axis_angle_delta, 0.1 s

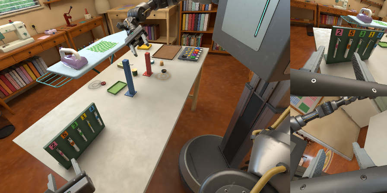R 460 -167 337, -17 96 -23, 82 1 -57, 60. L 753 260 159, 57 -80 -17, -82 -58 0, 60. Base. Camera 463 474 597, 1 -76 -65, -99 8 -11

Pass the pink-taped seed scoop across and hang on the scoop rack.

done
